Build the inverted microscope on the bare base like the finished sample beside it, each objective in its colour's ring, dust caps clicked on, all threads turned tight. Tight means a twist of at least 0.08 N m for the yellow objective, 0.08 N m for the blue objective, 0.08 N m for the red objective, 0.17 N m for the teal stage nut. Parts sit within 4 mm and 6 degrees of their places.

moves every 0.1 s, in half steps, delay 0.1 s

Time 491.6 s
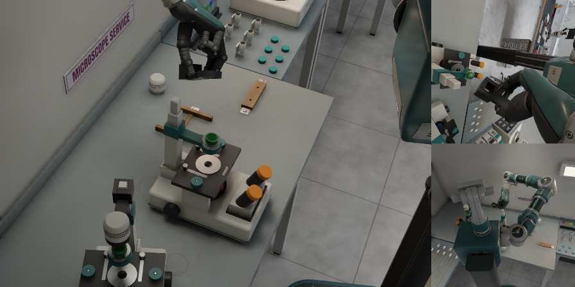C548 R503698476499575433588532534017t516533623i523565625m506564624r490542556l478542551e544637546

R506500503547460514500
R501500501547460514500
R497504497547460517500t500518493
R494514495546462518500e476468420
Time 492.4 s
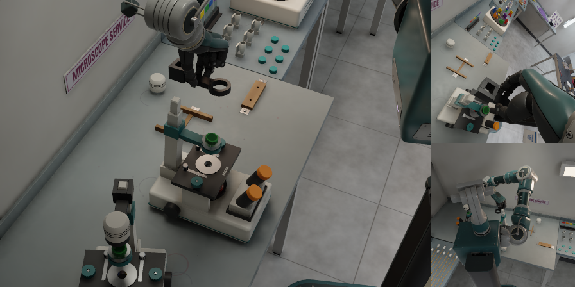C548 R501705478501600494548505588017t515533623i523565625m506564624r490542556l478542551e534625518

R500554494
R501534496503498503500
R503514497
hold
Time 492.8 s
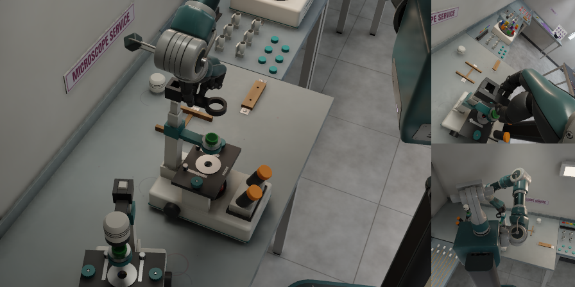C548 R500716477497600502541499591017t515533623i523564625m506564624r490542556l478542551e530630512

R503498497
hold
hold
hold
R501500499
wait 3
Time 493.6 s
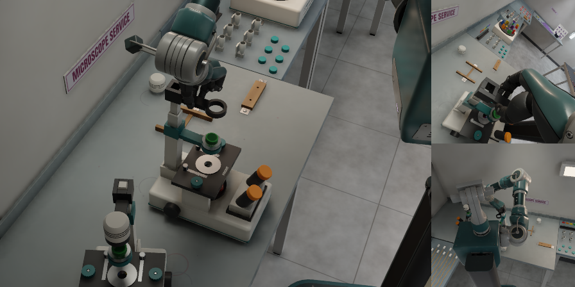C548 R500717477497600502541499591017t515533623i523564625m506564624r490542556l478542551e530630512

R501500499500500503500
R501504499502502504500
R503506497502502504500e496514507
R503506497e493522510
R501504499e495520511
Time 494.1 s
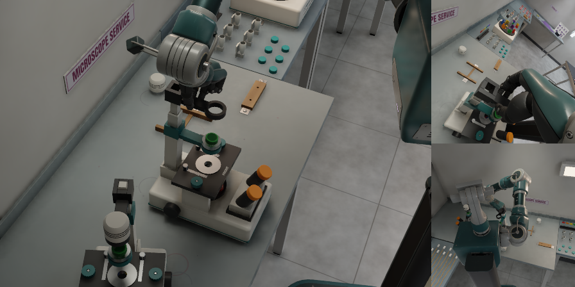C548 R500718477494600503542500591017t515533623i523564625m506564624r490542556l478542551e529631512

R501504499
R503504497
R503504497
R503506497
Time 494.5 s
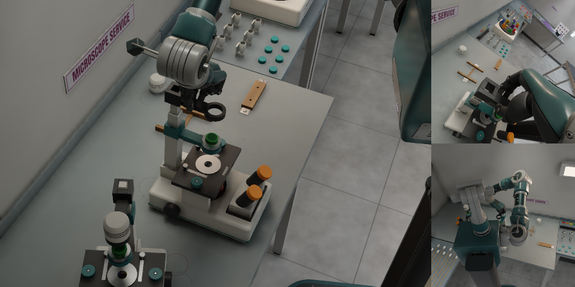C548 R500719477494600503542500591017t515533623i523564625m506564624r490542556l478542551e529634513

R501508499
R501510499
R501510499
R503510497
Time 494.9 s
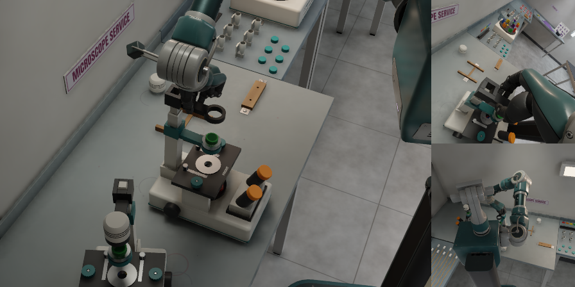C548 R500721477494600503542500591017t515533623i523564625m506564624r490542556l478542551e528635513

R503510497
R503510497
R501510499
R501510499
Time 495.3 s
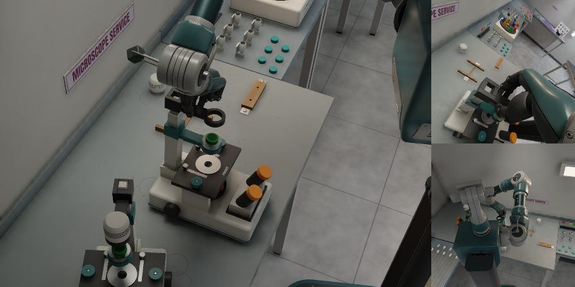C548 R500724477494600503542500591017t515533623i523564625m506564624r490542556l478542551e528636513

R501512499
R503512497
R503510497
R501510499
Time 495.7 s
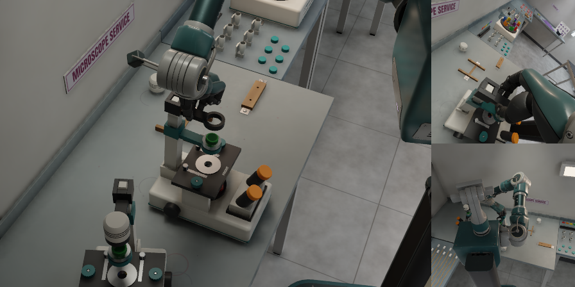C548 R500726477494600503542500591017t515533623i523564625m506564624r490542556l478542551e527638512

R501510499
R501508499
hold
R503498497
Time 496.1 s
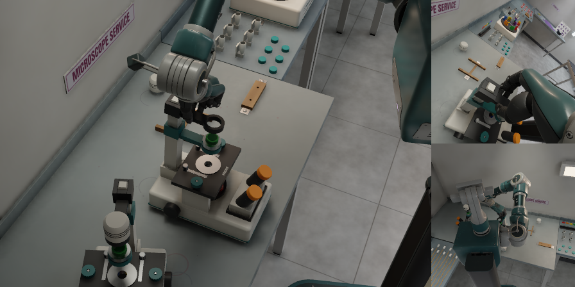C548 R500728478494600503542500591017t515533623i523564625m506564624r490542556l478542551e527639512

hold
hold
Rt502518494
hold
hold
